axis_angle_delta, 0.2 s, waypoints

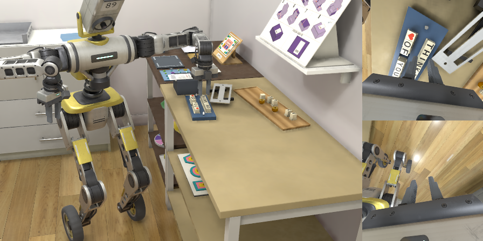R 270 -282 103, -12 -6 -99, 47 -88 0, 30. L 282 402 66, 1 0 -100, 21 98 0, 26. Base. Camera 1723 -636 792, -76 48 -44, 53 85 1

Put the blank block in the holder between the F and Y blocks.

right position: 0.0 0.0 0.0
left position: 1.1 3.1 0.4; rotation: 0.14 -0.23 0.96 9.3
base: 0.0 0.0 0.0
